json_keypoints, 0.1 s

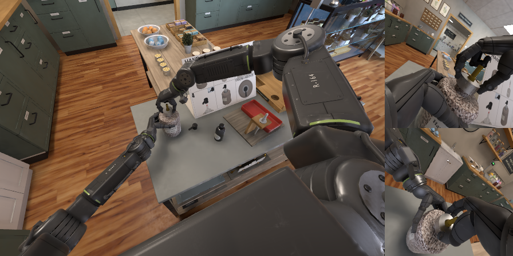R 559 -119 1010, -1 -3 -100, 55 84 -2, 35, tips 14 16 104, 21 63 105, 6 64 105, -9 36 47, -18 35 43. L 561 -108 958, 20 -94 -26, -98 -21 0, 81, tips 13 13 101, 18 -88 104, 4 -87 106, -10 -86 103, -23 -83 88. Base. Head -25 54. Camera 119 -31 1481, 53 -25 -81, -42 -91 0
{"right": {"points": [560.1, -116.2, 1130.4, 544.5, -142.1, 1011.1, 574.4, -96.5, 1009.8], "thumb": [13.6, 16.3, 104.3], "index": [20.9, 63.3, 105.0], "middle": [6.0, 63.8, 104.6], "ring": [-8.8, 36.2, 47.0], "little": [-18.1, 35.0, 43.1]}, "left": {"points": [537.0, 5.5, 989.1, 511.7, -118.2, 957.6, 610.1, -97.5, 957.8], "thumb": [13.4, 13.5, 101.4], "index": [17.8, -88.5, 104.4], "middle": [3.8, -87.5, 106.0], "ring": [-10.4, -85.7, 103.4], "little": [-23.4, -82.9, 88.5]}, "base": [0.0, 0.0, 0.000], "head": [-0.435, 0.943]}

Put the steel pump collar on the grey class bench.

{"right": {"points": [561.0, -120.1, 1130.7, 560.4, -140.6, 1010.8, 562.0, -101.1, 1010.6], "thumb": [14.7, 49.6, 92.2], "index": [18.4, 45.6, 100.9], "middle": [5.0, 46.8, 99.7], "ring": [-9.1, 36.4, 46.5], "little": [-17.8, 35.0, 43.2]}, "left": {"points": [537.1, 4.8, 988.6, 515.2, -118.2, 957.4, 606.9, -98.9, 957.4], "thumb": [13.1, 3.6, 103.4], "index": [17.3, -76.5, 107.2], "middle": [4.4, -82.6, 106.2], "ring": [-9.7, -83.9, 103.8], "little": [-23.8, -84.6, 87.5]}, "base": [-0.1, -0.1, 0.000]}
